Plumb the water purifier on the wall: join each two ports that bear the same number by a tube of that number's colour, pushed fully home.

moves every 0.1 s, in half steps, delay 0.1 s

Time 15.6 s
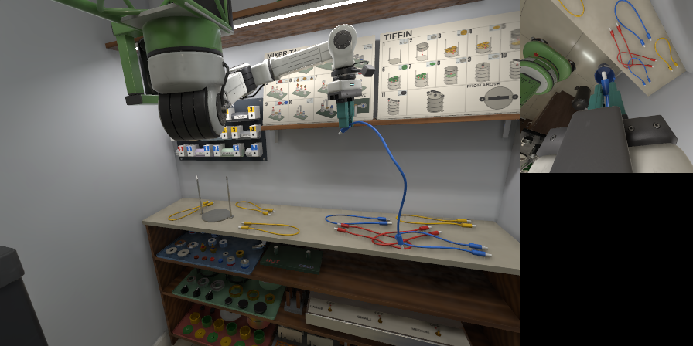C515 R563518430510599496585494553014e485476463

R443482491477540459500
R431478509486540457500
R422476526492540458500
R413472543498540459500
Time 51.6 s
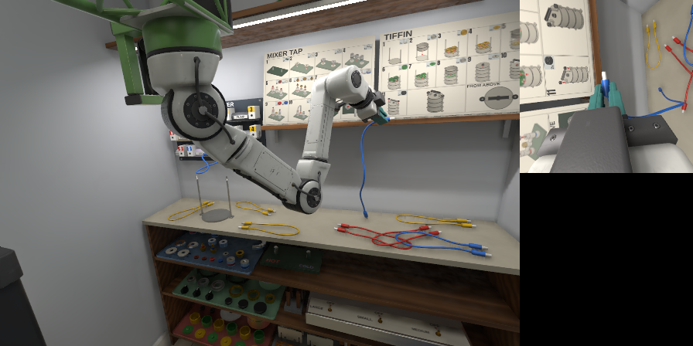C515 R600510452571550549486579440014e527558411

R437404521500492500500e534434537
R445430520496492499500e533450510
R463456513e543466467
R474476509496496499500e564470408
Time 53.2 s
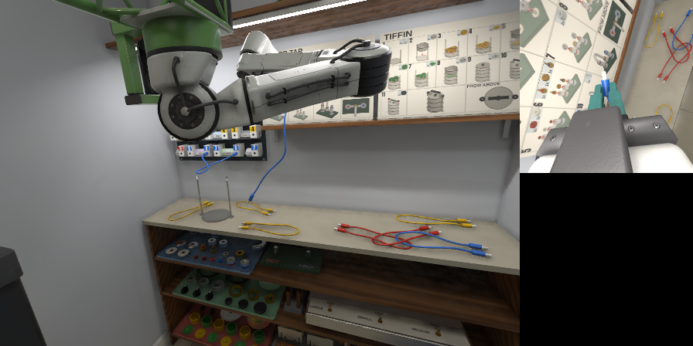C515 R536492473567558546515549414014e556485387

R384542545474476487500e450414592
R385546548474476487500e453456611
R389550548474472485500e449480617
R395556549474470485500e444492612
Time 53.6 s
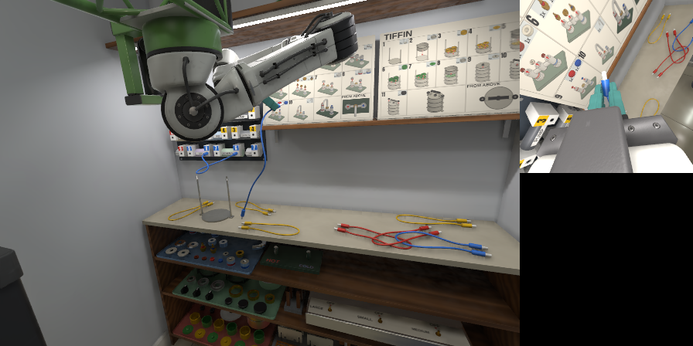C515 R511501482566560545535529411014e546464405

R402564555472466485500e442504605
R408572558468462484500e443514597
R421580560464458487500e452526581
R438586561461456491500e464534562
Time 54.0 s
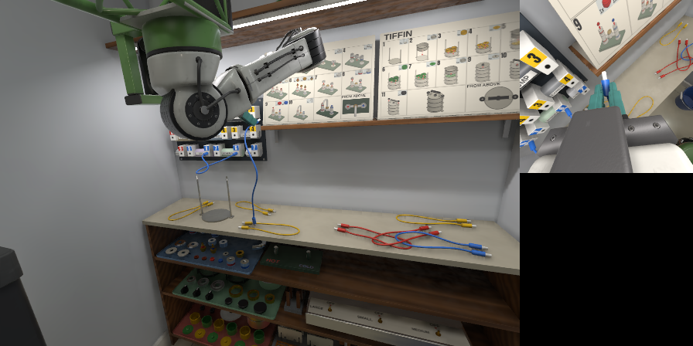C515 R491516493562562549559504420014e533464427

R460590560458454494500e480538541
R483590558456454498500e498546524
R504588552455460502500e512558512
R518584544457464504500
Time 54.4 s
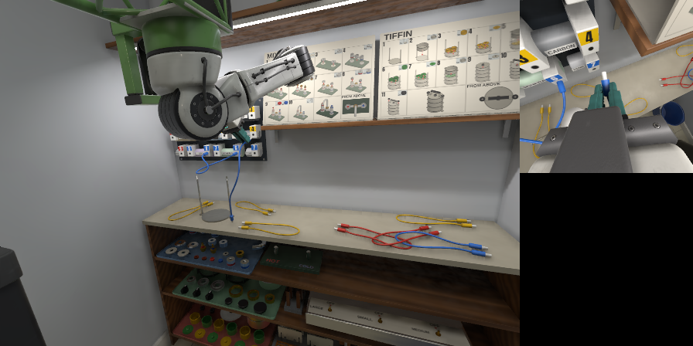C515 R484537507548576544583477449014e528475439

R522572533465472504500
R516554521479484504500
R508534512489494502500
hold
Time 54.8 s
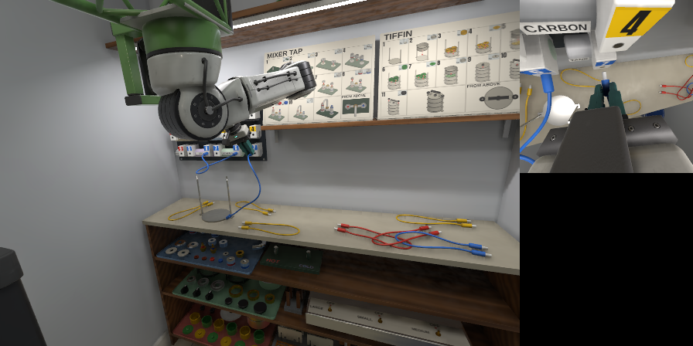C515 R487549512541584535589471465014e529482440

hold
hold
hold
hold
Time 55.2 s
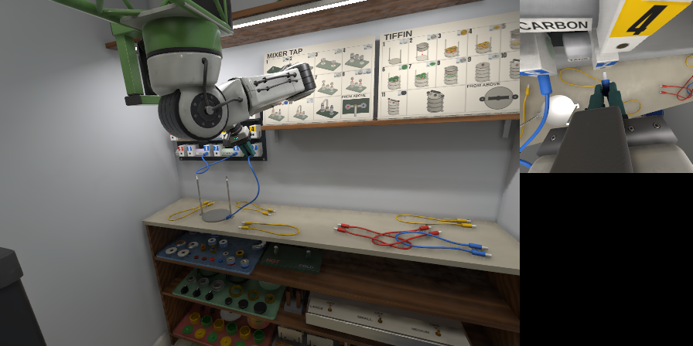C515 R487550513541584535589470466014e529483440

hold
hold
R501498504
R504496509
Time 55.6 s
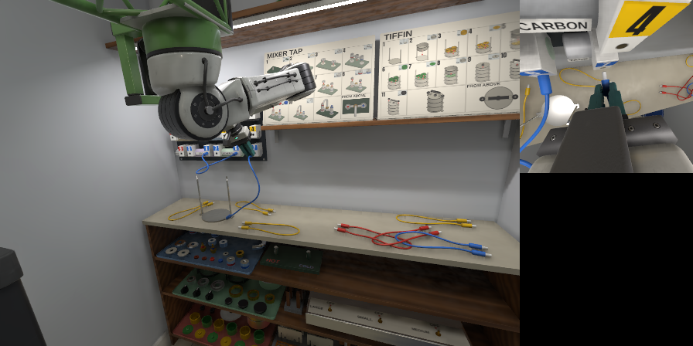C515 R487550513541584535589470466014e529483440

R506496513
R507498518e495498505
R506500520e495498505
R510500520e495500505
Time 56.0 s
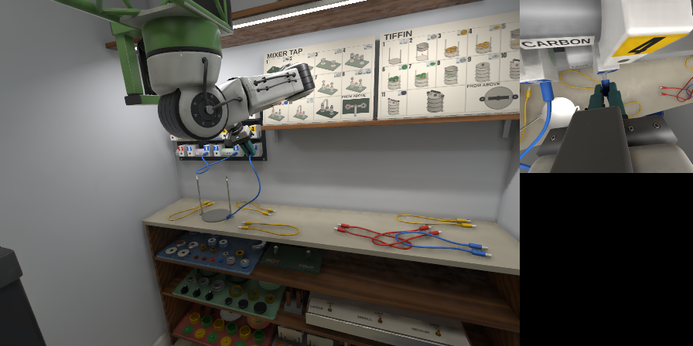C515 R488549515541585534589470466014e528483441

R512498523e498498502
R514498525500500500500
R515498527
R517498530504498499500
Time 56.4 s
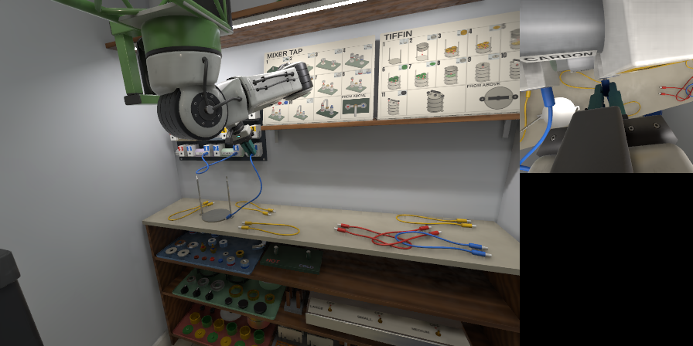C515 R489549518540586531589470466014e527482442

R516500525
R514500523
R510500514
R505500507511498496500
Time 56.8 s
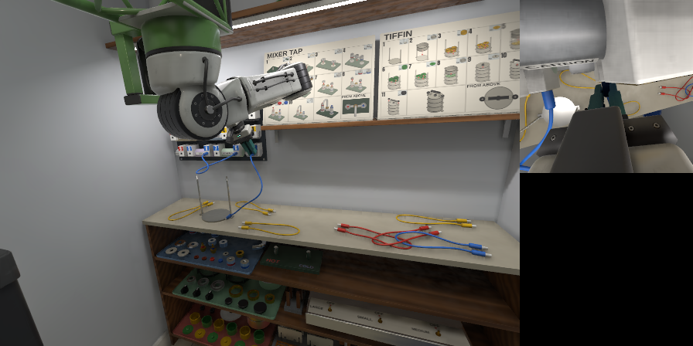C515 R489549518540587530590471467014e527482442

R503500505
hold
R505500507504500499500
hold
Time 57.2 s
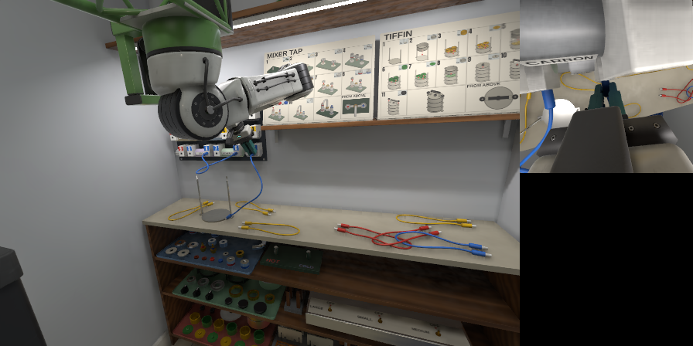C515 R489549518540585533589471466014e528483442

R500500500500500500500
hold
hold
hold
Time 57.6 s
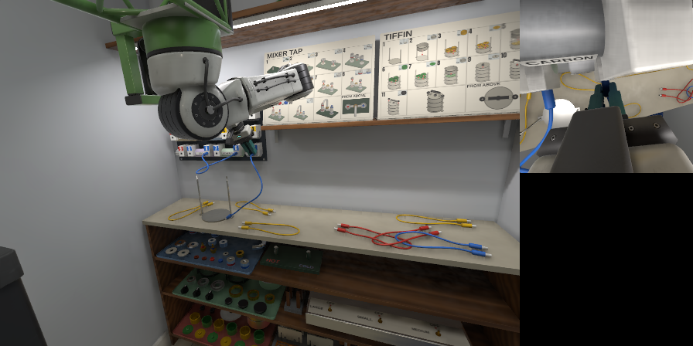C515 R489549518541585533589471466014e528483442

R500500500500500500510
R500500500500500500507
hold
hold
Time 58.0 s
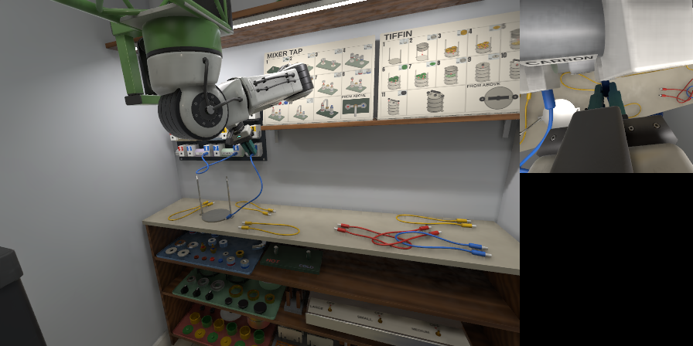C515 R489549518541585533589471466014e528483442

hold
hold
R498498498500500500512
R490484490500498498500
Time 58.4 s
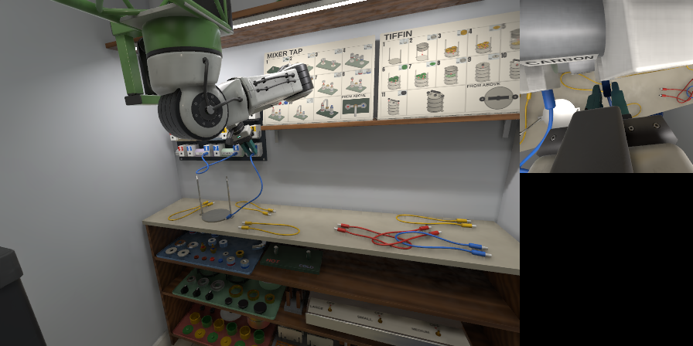C515 R489549518540585533589471466021e527483442

R480468478498494498500
R460466456493478495500
R442478438486462489500e495464493
R437508433480452486500e492476500
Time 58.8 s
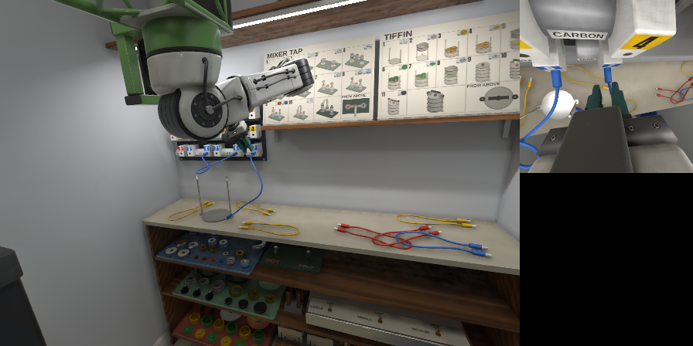C515 R482544511539585535592467478021e528479440

R441542436479448484500e492498509
R448568441480446486500e489516514
R449582446480446486500
R452592452480446486500
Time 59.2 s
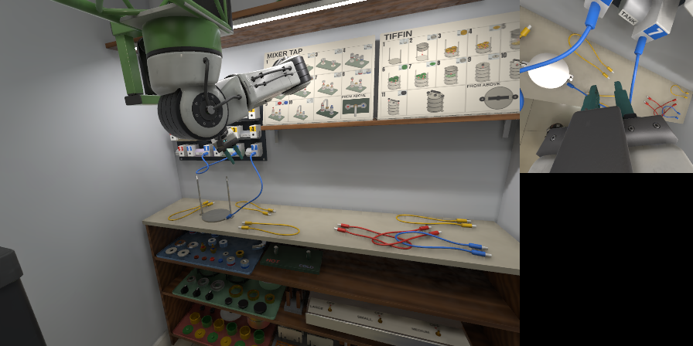C515 R471554498535586537588456518033e526478442

R453600459480446486500
R453604467480446488500e474550532
R452606473480446488500e465550534
R454606483480446488500e463552534
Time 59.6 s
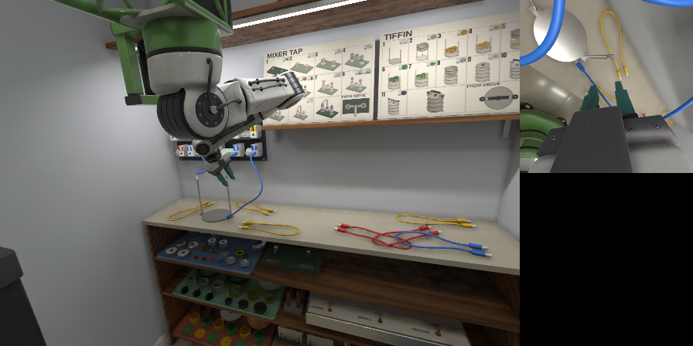C515 R459578489528588538564453561033e519491450

R455606491482446488500e459552533
R460600507484448489500e456548530
R466592518483452491500
R483568523489466494500e480542510
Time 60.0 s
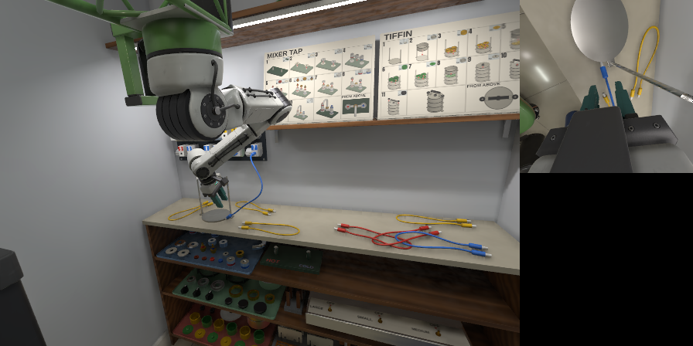C515 R452598489523590536535458584033e512499455

R499546518494480497500e501548496
R504524511e510534492
R503508505500498500500e509516494
hold
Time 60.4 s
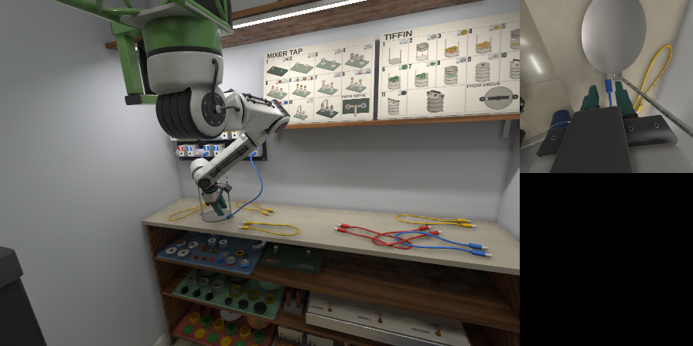C515 R451607492520591535523461589033e510508456

hold
hold
hold
hold
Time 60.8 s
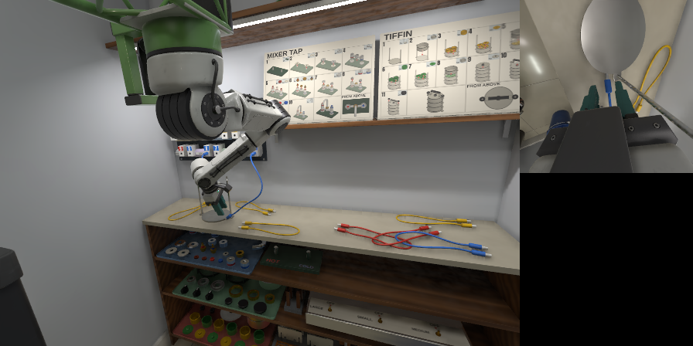C515 R451606492520591535523461589033e510508455

R510514502
R521530506e517534485
R527536509502502500500e527552475
R525530509
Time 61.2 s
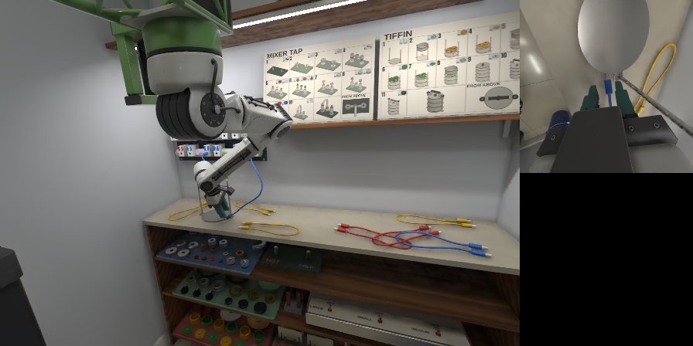C515 R454612494521591535523460589033e513514453

R519522506502502500500
R511514504
hold
hold
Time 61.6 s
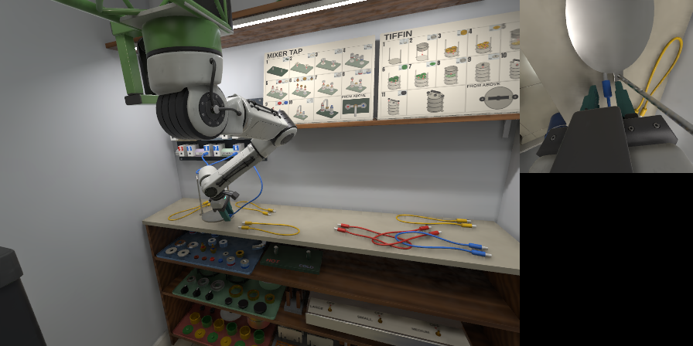C515 R457615495521591536524460588033e515517451

hold
R500500498500500500467
hold
hold
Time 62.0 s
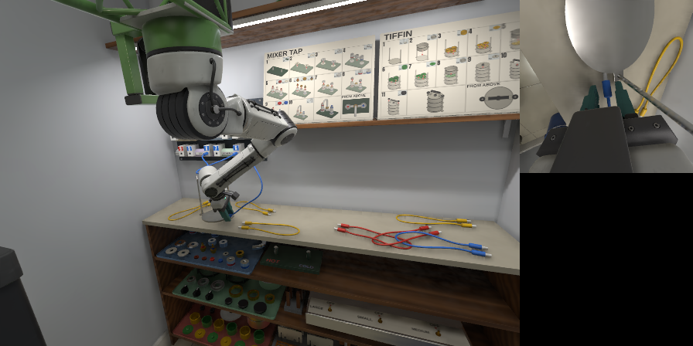C515 R457615495521591536524460588031e515517451

hold
hold
hold
hold
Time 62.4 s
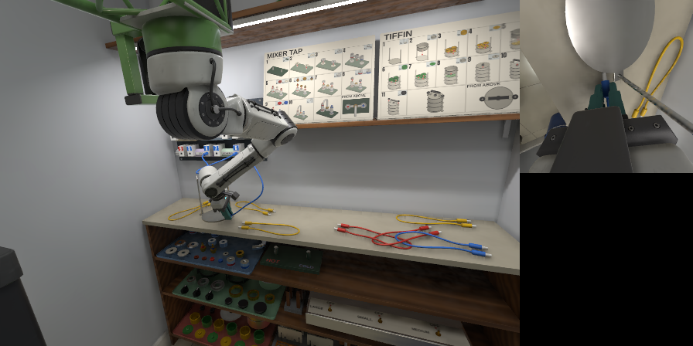C515 R457615494521591536524460588014e515517451

hold
hold
hold
R486476489500508502500
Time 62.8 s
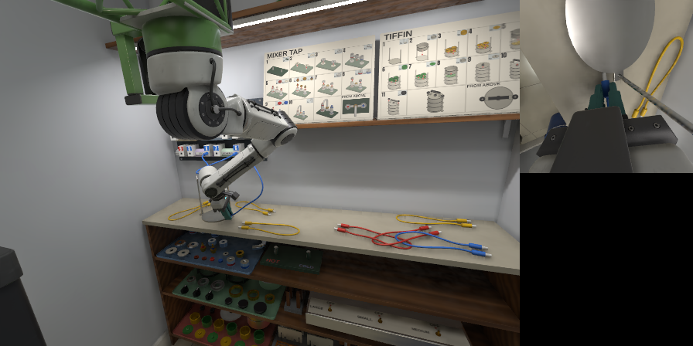C515 R457615494521591536524460588014e515517451

R470452476502518502500
R458428464503534505500
R456414455505548505500e479488516
R461400458509554508500e483480515
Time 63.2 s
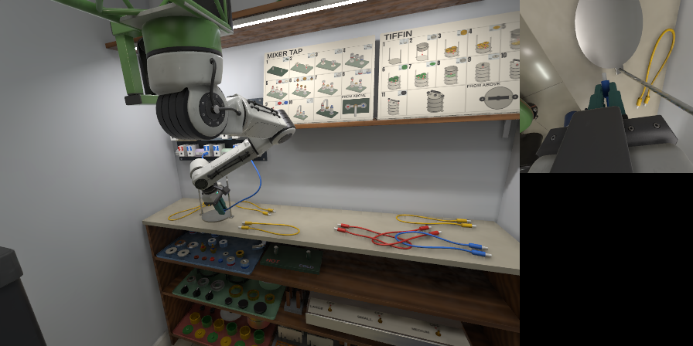C515 R450601487525591533545459579014e512515453

R472392466513556508500e488478512
R483386481516556511500e495474507
R491384496518554512500e494438511
R499384514522552514500
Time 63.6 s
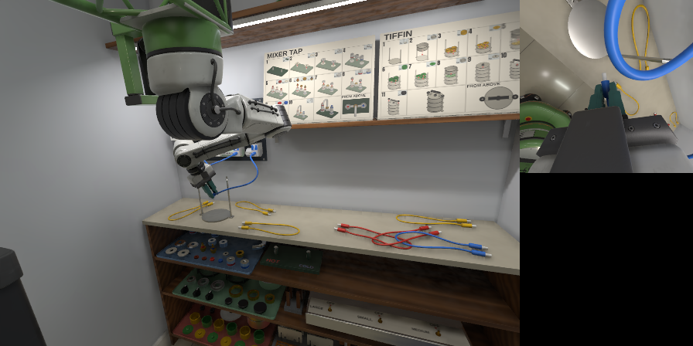C515 R445581482530590531572457555014e511512454

R502386531523550517500
R503396551525548519500e498408500
R499404569529546520500e494406501
R494418584530544524500e492456500
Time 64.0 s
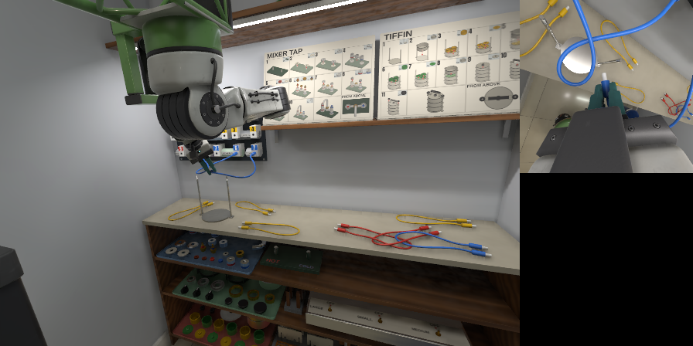C515 R446557491531588536591461517014e512496455

R492438596529542528500e493496503
R484456607529540528500
R479476612529536528500
R477498610527530528500e472532517
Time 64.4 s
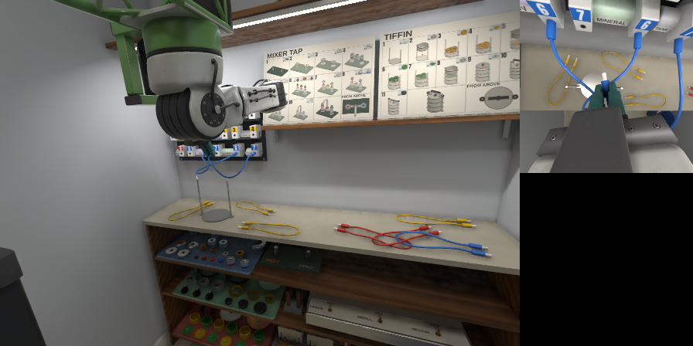C515 R442545512526585545596481481014e509491456

R482516596522524524500
R489526569515516515500
R494528542509506508500
R498518520
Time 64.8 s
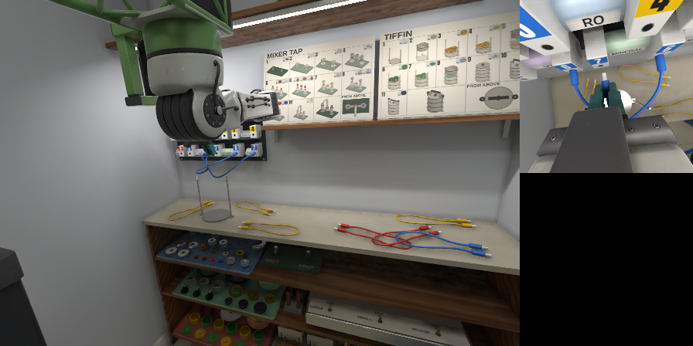C515 R439548530521582552593499464014e503498459

hold
R500502500500500500500
hold
hold
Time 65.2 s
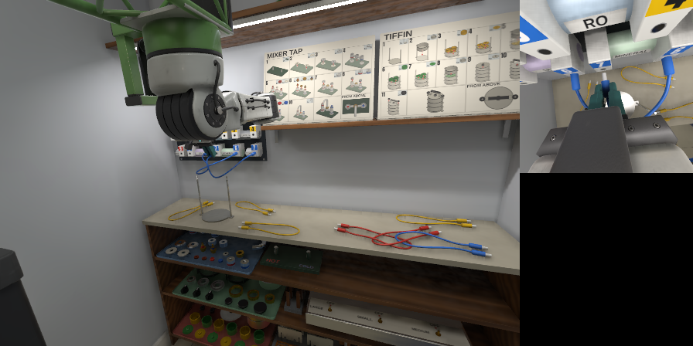C515 R439550531520582553593500464014e503501460

hold
hold
hold
hold
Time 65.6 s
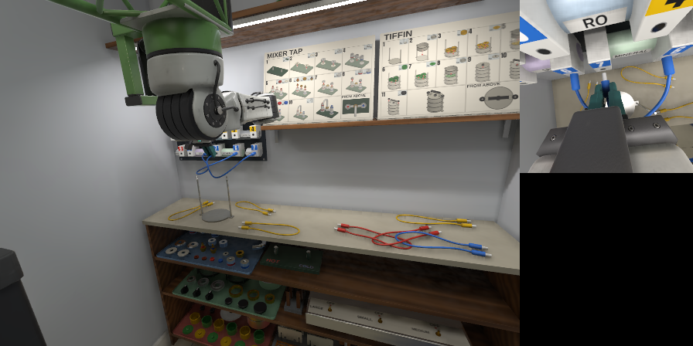C515 R439550531520582553593500464014e503501460

R502498502
R502498509
R504498513
R506498513
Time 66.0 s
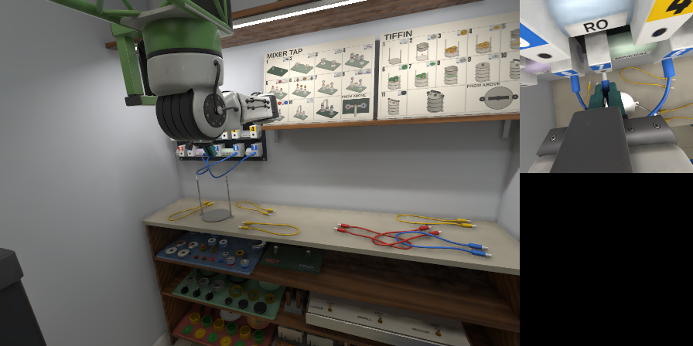C515 R439550533520582553593500464014e503501460

R507498516
R508500520
R512500523500500500500e497496504
R517500528500500502500e502492500
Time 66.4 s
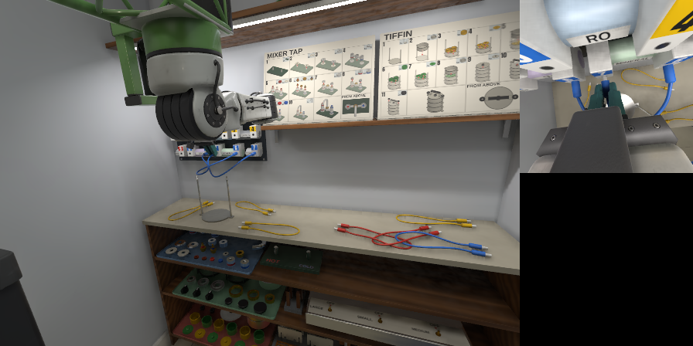C515 R440550535520583552593500464014e502501460

R520498526
R521500530
R521500530504502499500
R516500523
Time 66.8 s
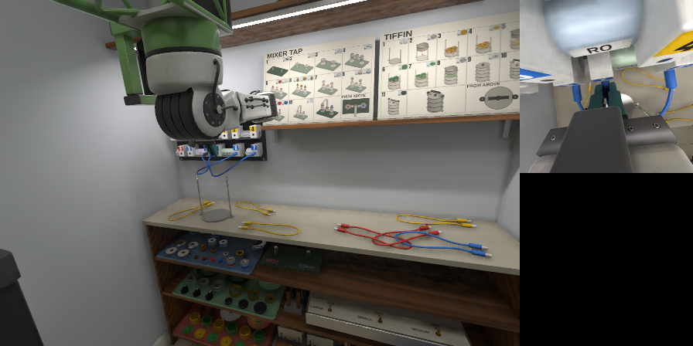C515 R441550537519585550594500465014e502499460

R508500512507502497500
R501500504509502496500
R500500502
hold
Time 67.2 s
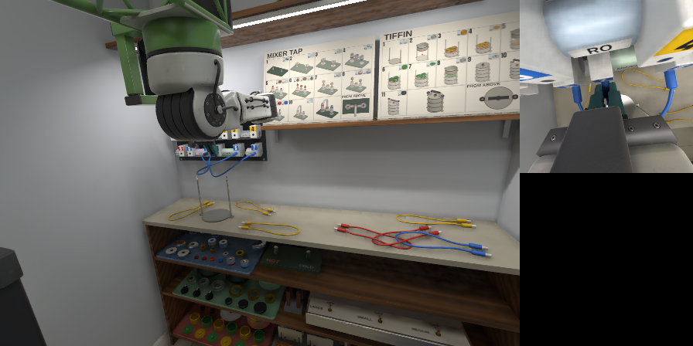C515 R441550537520583552593500464014e502500460

R502500502504500499500
hold
hold
R502500502500500500510
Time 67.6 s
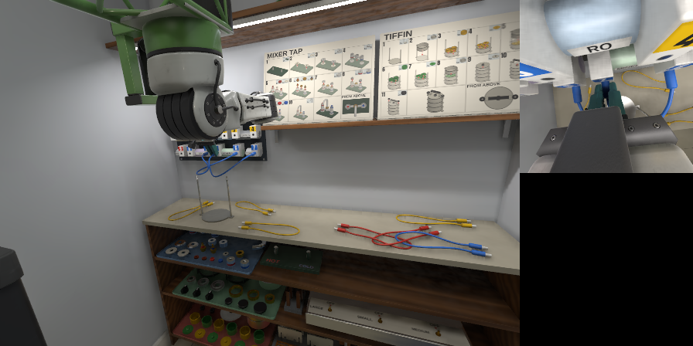C515 R441550537520583553593500464014e502500460

R502500502500500500507
hold
hold
hold
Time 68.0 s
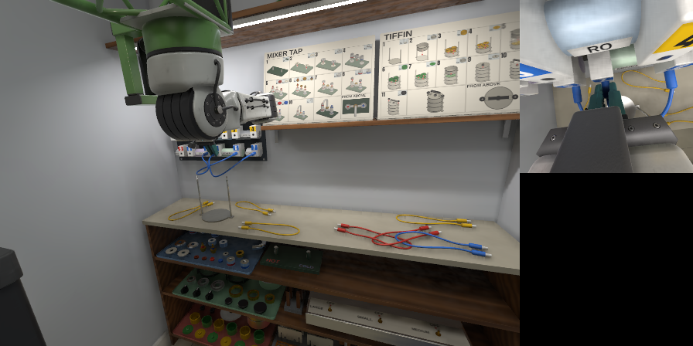C515 R441550537520583552593500464014e502500460

hold
R499496496500500500513
R487478481
R469458468
